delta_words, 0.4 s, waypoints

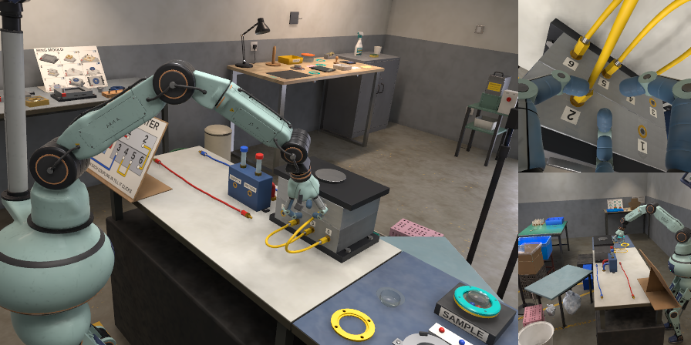R 189 625 1132, 26 93 24, -73 3 68, 37, tips 0 -27 132, 22 13 132, -23 13 133. Base. Camera 1612, 3 40 91, 100 -7 0

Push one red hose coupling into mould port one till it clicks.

R left 52 up 25 away 40 cw 8 tipleft 2 close 1t500500500i501500500m500500501 B500500500
